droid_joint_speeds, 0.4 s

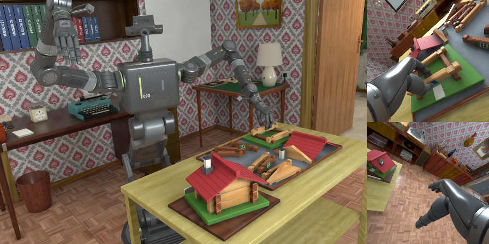R joints 123 56 -60 82 -97 113 -156, 430 -373 1339, 0 0 -100, 100 0 0, 96, tips 15 -12 123, 21 106 124, 4 106 125, -13 107 122, -28 104 102. L joints 52 117 -94 119 8 -11 90, 268 543 865, 14 2 -99, -96 -23 -14, 13, tips 14 -32 124, 24 -59 126, 6 -60 125, -10 -43 56, -22 -41 51. Torso joints 292. Base. Camera 1613 -444 1445, -89 34 -31, 38 92 -7

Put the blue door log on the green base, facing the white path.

[0.00, 0.00, 0.00, 0.00, 0.00, 0.00, 0.00, 0.00, 0.000, 0.000, 0.000, 0.000, 0.000, 0.000, 0.000, 0.000, 0.000, 0.000, 0.000, 0.000, 0.000, 0.000, 0.000, 0.12, -0.05, -0.14, -0.04, -0.07, -0.02, 0.02, 1.00, 0.000, 0.000, 0.000, 0.000, 0.000, 0.000, 0.000, 0.000, 0.000, 0.000, 0.000, 0.000, 0.000, 0.000, 0.000, 0.000, 0.000, 0.000, 0.000]
